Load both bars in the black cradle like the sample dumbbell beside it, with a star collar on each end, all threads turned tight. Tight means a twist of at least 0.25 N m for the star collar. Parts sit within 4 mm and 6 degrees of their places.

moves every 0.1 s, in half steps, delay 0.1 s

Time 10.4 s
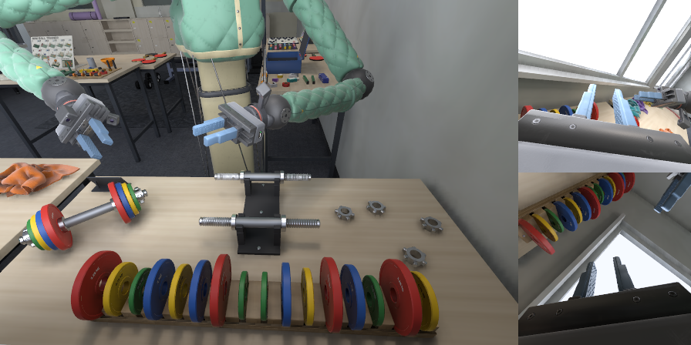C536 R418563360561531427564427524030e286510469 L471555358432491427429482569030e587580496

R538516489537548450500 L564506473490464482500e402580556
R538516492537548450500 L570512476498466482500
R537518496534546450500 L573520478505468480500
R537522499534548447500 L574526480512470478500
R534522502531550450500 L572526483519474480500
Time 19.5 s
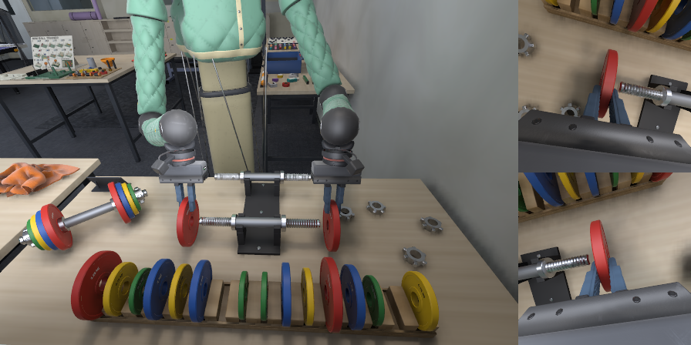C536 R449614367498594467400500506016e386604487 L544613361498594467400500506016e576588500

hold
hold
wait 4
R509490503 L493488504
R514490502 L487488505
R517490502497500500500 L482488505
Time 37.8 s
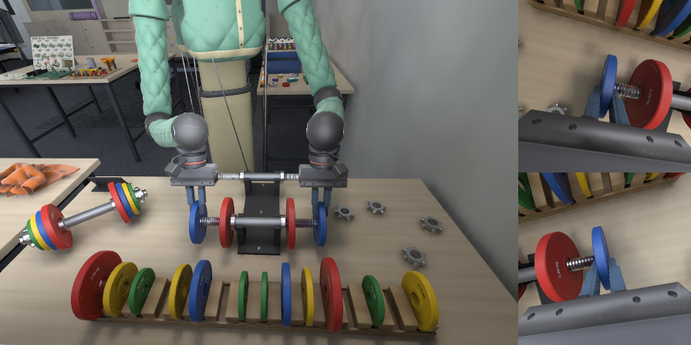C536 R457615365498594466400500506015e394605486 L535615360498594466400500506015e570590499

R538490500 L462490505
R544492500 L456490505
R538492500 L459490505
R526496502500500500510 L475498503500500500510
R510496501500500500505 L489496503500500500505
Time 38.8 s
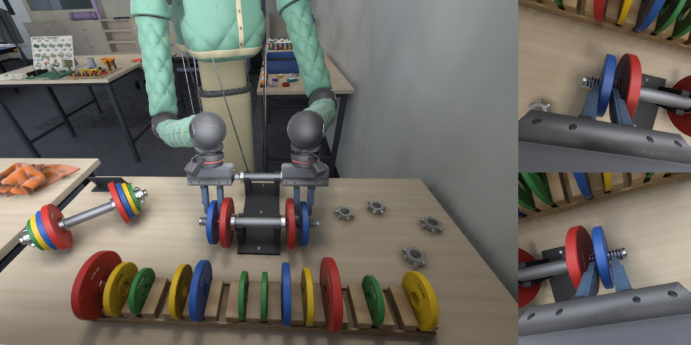C536 R467615365498594466400500506020e401605483 L525615361498594466400500506020e565591497

hold
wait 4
R499498501
hold
hold
R499496501
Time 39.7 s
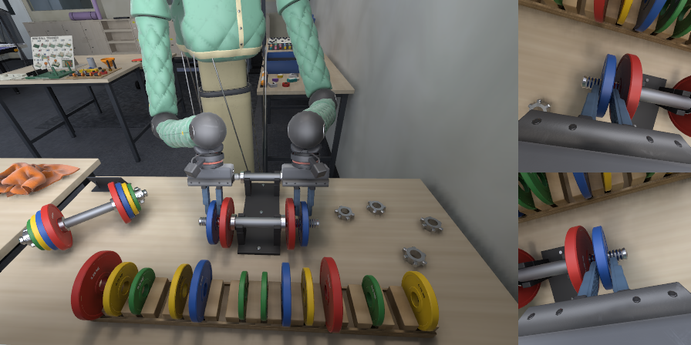C536 R467615365498594466400500506020e401605483 L525615361498594466400500506020e565591497

hold
R499494501
R499486499 L499486499
R498472493 L498472493
R500452486 L500452486
R497440480500500500507 L501438479500500500507
R487446476507500498500 L508440474
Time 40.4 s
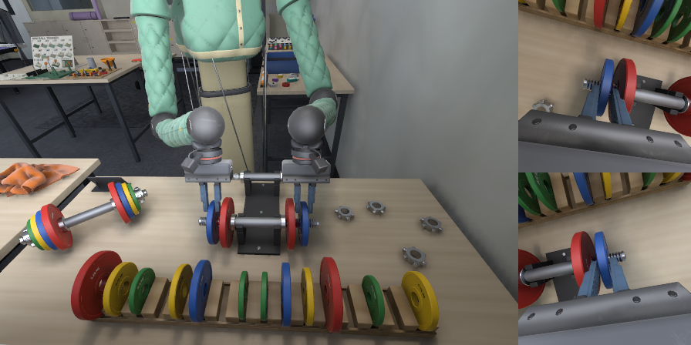C536 R466606361498594466400500506020e402603477 L525606358498594466400500506025e565589492

R472460474516500498500 L520450467
R451478464520500499500 L543470455
R431492454523500499500 L562486443
R419496446520500499500 L573500440
R418498447513500498500 L576508443
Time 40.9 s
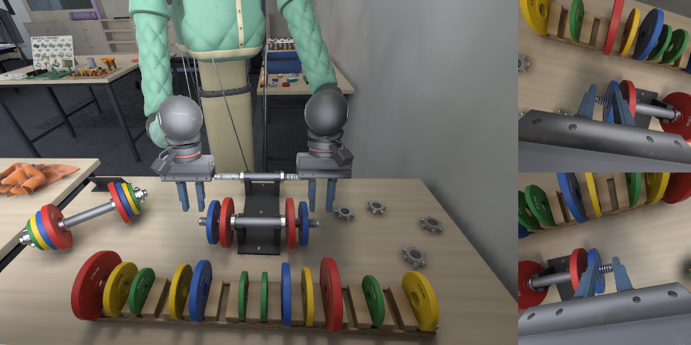C536 R452601350499599483400500506027e401597464 L538600344498594466400500506027e568581482

R415498444503500500500 L579512443
R418496441493500502500 L578512444
R422496443484500502500 L579510443
R425496445479500502500 L579512443
R441498455479500502500 L578512444
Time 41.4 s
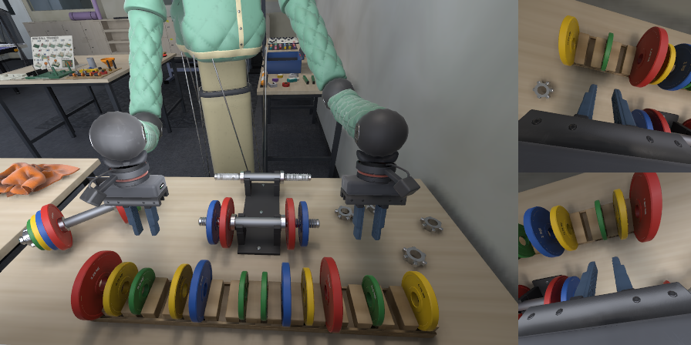C536 R429602333498597476400500506027e389593458 L560605327498594466400500506027e573571472

R457496467482500502500 L569512450
R470496477486502500500 L561508456
R484496488492500500500 L547506468
R494496497 L532502481
R499494501497500500500 L519500488
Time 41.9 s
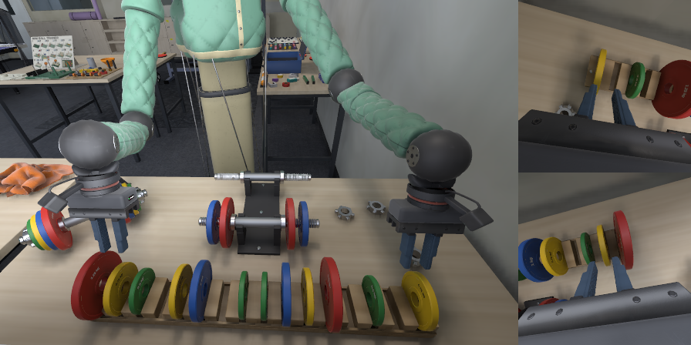C536 R422602327498594466400500506027e384593459 L574608316498594466400500506027e574562462

L508498497
hold
hold
hold
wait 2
R503496503
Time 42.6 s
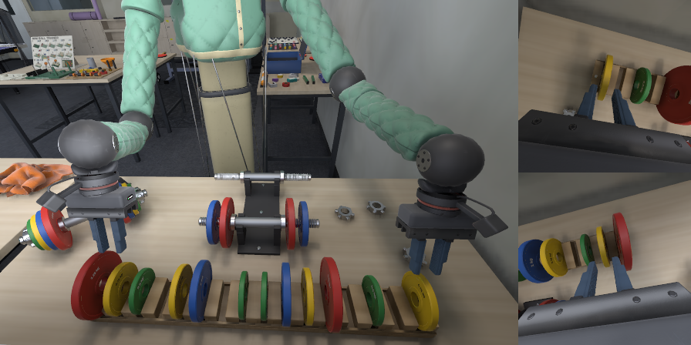C536 R422602327498594465400500506027e384593459 L576608315498594466400500506027e574561462

L503496503
R503496503
hold
hold
hold
R500506500 L499506499
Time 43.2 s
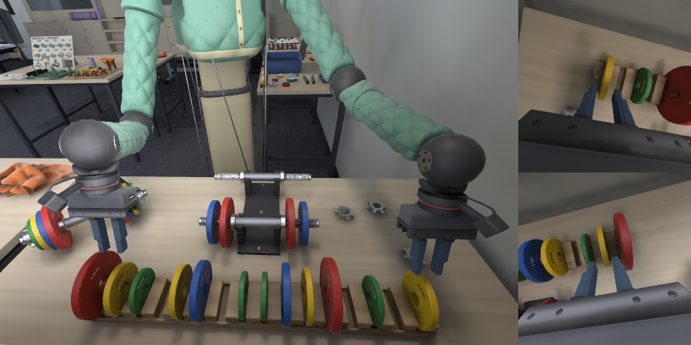C536 R422602327498594465400500506027e384593459 L576608315498594466400500506027e574561462

R500518494 L497516497
R500532489 L498526493
R500542486 L501532490
R500546486500500500500 L501526493
R501542487 L500514497499500501500
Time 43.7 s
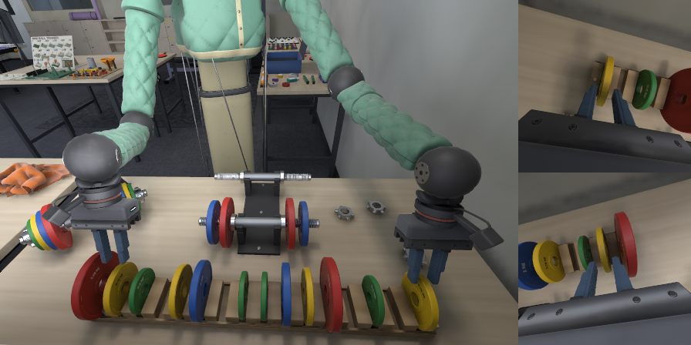C536 R422612323498594466400500506027e385593459 L576616313498594466400500506027e571560459

R500526492 L499502501
R500512497
R500504500
hold
L501498501
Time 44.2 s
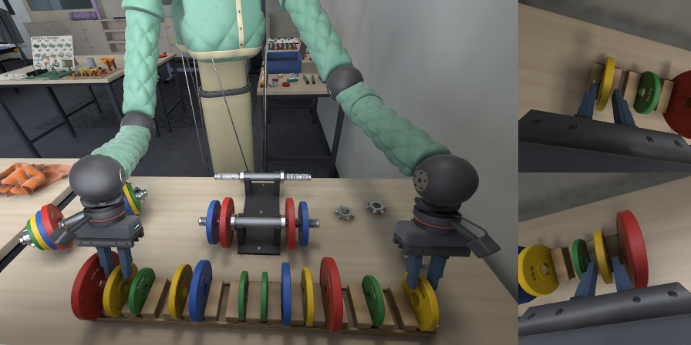C536 R422617322498594466400500506027e386593459 L576616312498594465400500506027e570560459

R501496501500500500473 L501498501500500500473
hold
R500496503
hold
hold
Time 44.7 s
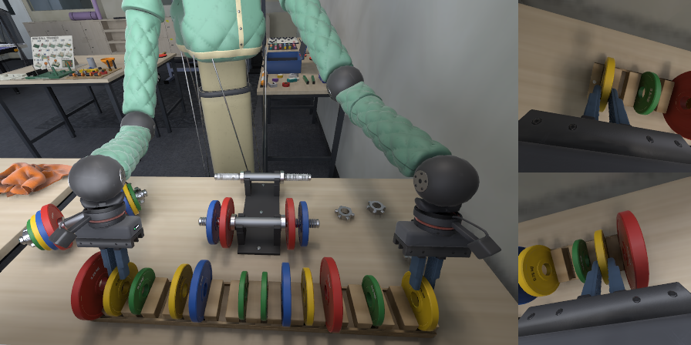C536 R422617322498594466400500506013e386593459 L576617312498594465400500506013e570560459

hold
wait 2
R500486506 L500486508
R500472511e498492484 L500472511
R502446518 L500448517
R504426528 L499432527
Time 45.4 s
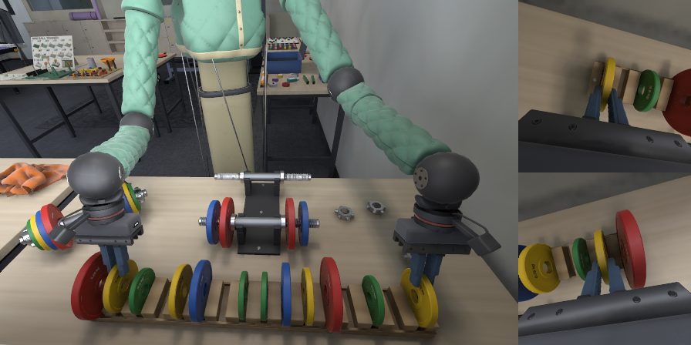C536 R422612323498594467400500506013e384593459 L576613314498594466400500506013e572562461

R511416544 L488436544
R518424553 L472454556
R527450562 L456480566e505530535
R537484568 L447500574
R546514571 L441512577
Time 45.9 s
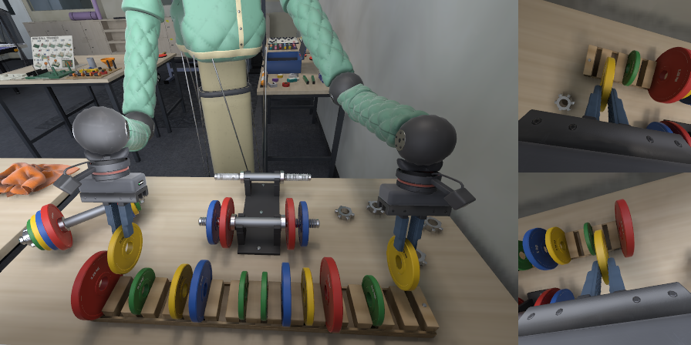C536 R429599340498594466400500506013e384596465 L565605331498594466400500506013e577571474

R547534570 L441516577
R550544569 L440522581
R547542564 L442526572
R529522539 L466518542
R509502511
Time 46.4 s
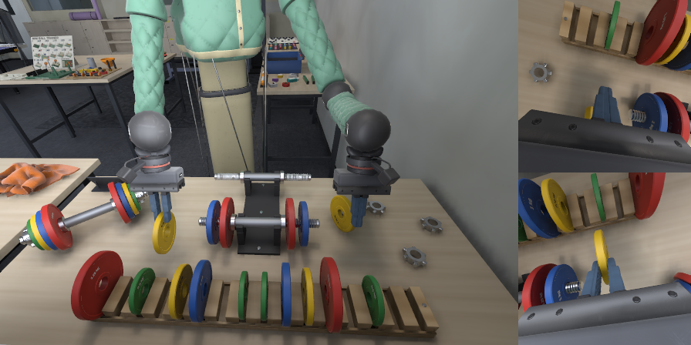C536 R439610354498594466400500506013e388602479 L552610347498594465400500506000e575583489

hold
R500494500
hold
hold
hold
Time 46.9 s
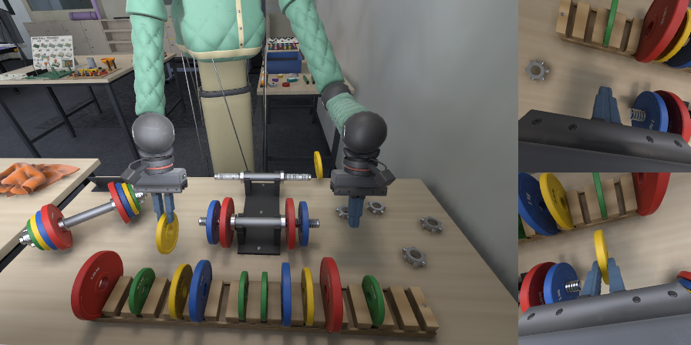C536 R439610354498594466400500506013e388602479 L552610347498594466400500506000e575582489

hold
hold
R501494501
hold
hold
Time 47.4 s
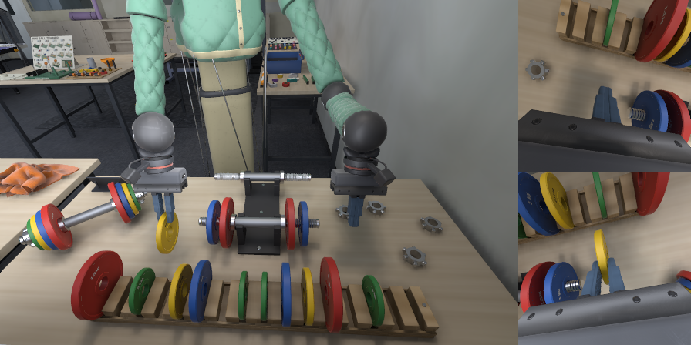C536 R439610354498594466400500506013e388602479 L552610347498594466400500506000e575582489

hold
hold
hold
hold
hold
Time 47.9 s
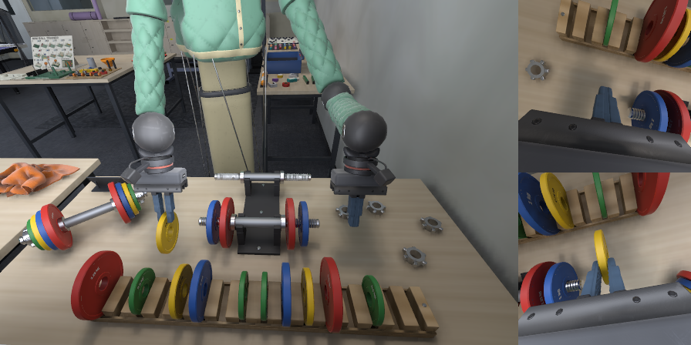C536 R439610354498594466400500506013e388602479 L552610347498594466400500506000e575582489

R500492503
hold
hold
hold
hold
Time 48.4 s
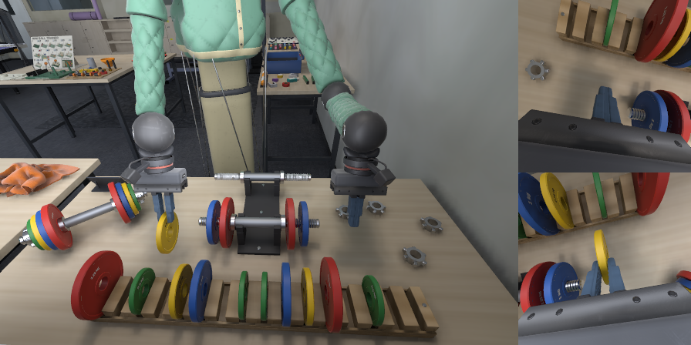C536 R439610354498594466400500506013e388602479 L552610347498594466400500506000e575582489

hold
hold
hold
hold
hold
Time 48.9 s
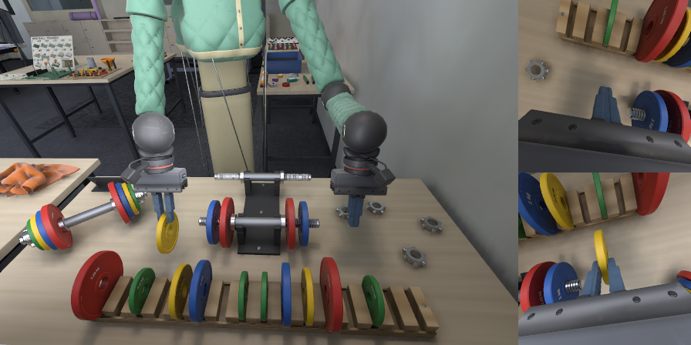C536 R439610354498594466400500506013e388602479 L552610347498594466400500506000e575582489

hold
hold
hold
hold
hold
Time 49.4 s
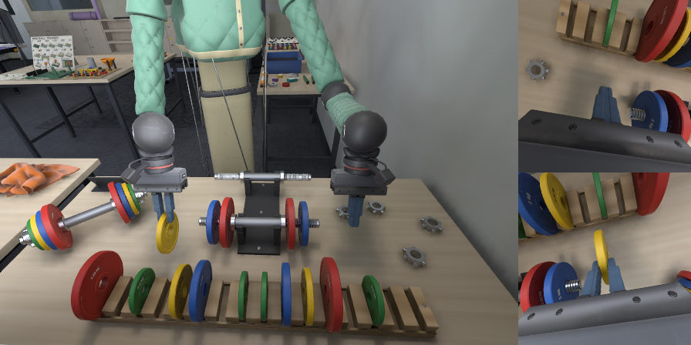C536 R439610354498594466400500506013e388602479 L552610347498594466400500506000e575582489

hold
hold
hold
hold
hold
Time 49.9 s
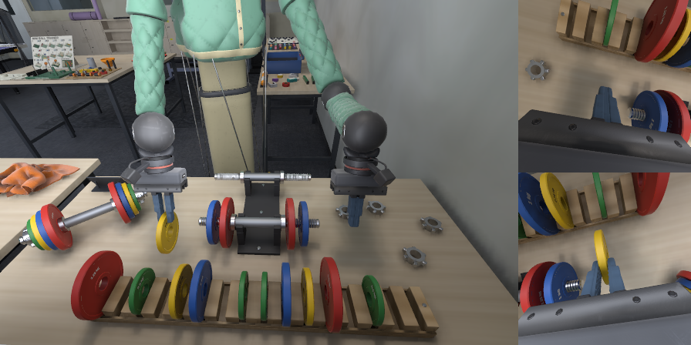C536 R439610354498594466400500506013e388602479 L552610347498594466400500506000e575582489

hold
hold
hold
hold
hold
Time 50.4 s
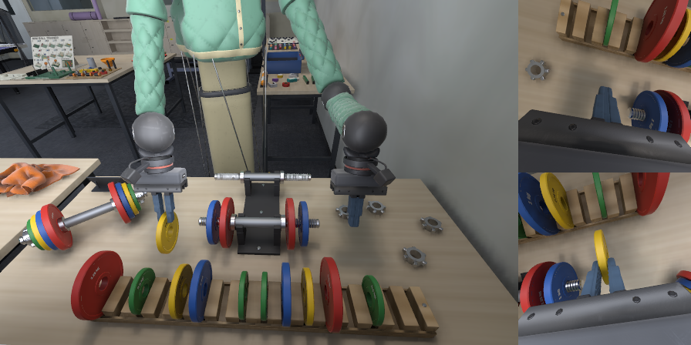C536 R439610354498594466400500506013e388602479 L552610347498594466400500506000e575582489

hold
R507494510 L500498511501496501540
R515498519 L501498525501492501540
R529502533 L503498547504484504540
R541504544 L505500565507476507540
R539506546 L505500582510468507523
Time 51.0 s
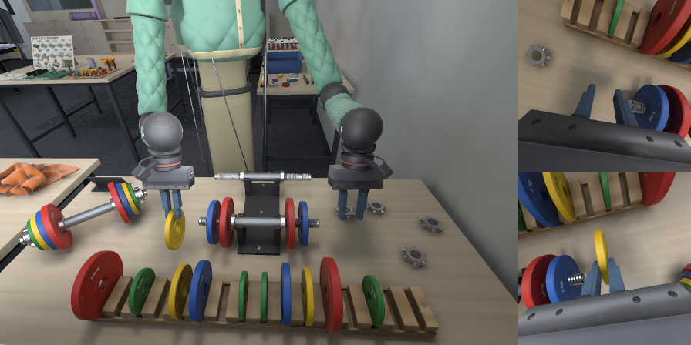C536 R445612360498594466400500506013e390604484 L553611356499595469400496494050e575586495

R534506540 L507502597512462508500
R526502528 L506504605512460508500
R515498517 L504504606513458510500
R504496507 L504504606513458510500
L504504606513458510500
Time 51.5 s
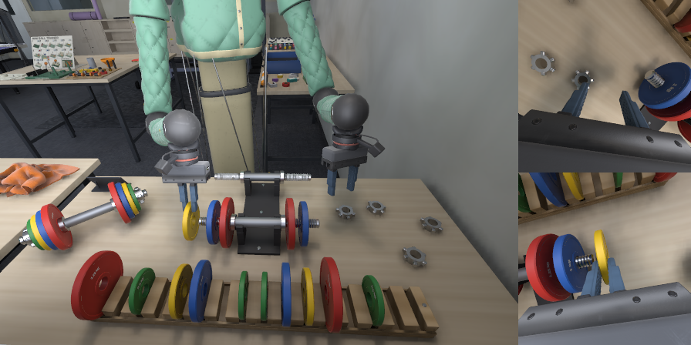C536 R451614366498594466400500506013e393606488 L554612383500598479410491457055e570596515

L503504607513458510500
L501502606513460510500
L503502607513460510500
L503502605513458510500
L503504605513458510500
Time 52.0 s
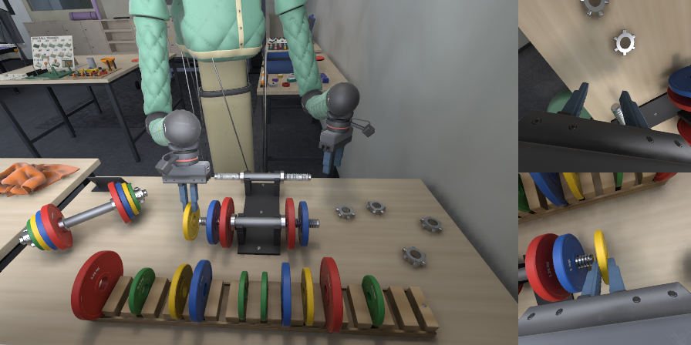C536 R451614366498594466400500506013e393606488 L555613412497599489435490425055e560604536

L501504606513458510500
L501504606513460510500e469512567
L500502605513460510500e517498575
L502502593512464508500e550488572
L504502583512468508500e548484565
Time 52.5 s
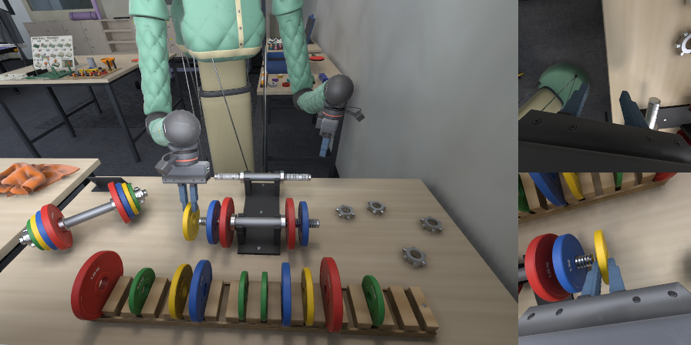C536 R451614366498594466400500506013e393606488 L556614442490599499471496404055e559606558

L503502566510474507500e530488550
L500500552507480504500e518492539
L498498534503488503500e509496522
L498498523503492503500e504498510
hold
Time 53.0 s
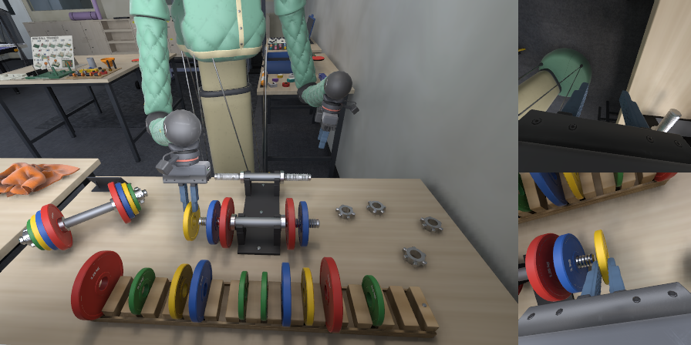C536 R451614366498594466400500506013e393606488 L556615452486599502485500401055e563604570

L499498504
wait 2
R499492504
hold
R497494503 L496498502
R496494504
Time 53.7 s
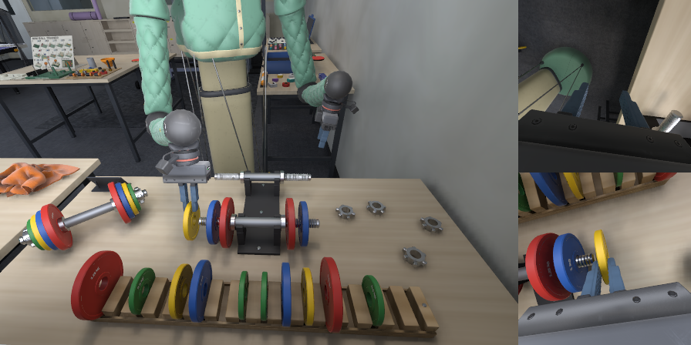C536 R451614366498594466400500506013e393606488 L556615453486599502485500401055e563604570

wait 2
R499492501
hold
R503494500
R508494497
R514492497497500500500
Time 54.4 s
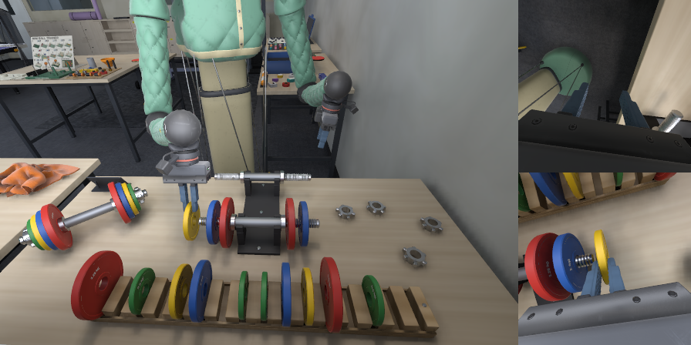C536 R452614366498594466400500506013e393606487 L556615453486599502485500401055e563604570

R517492500
R517494500
R516492501
R510492501
hold
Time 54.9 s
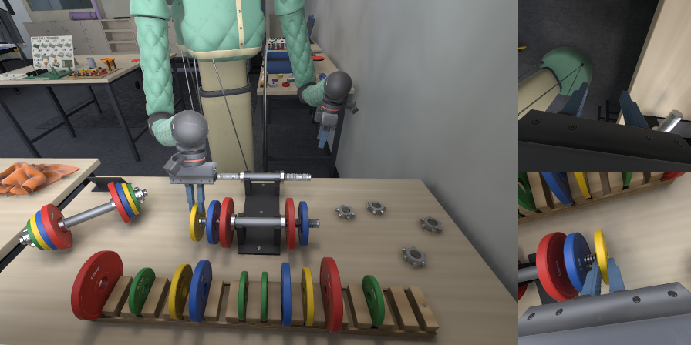C536 R456614365498594466400500506013e396606486 L556615453486599502485500401055e563604570

hold
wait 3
R500494500
R499494499
hold
hold
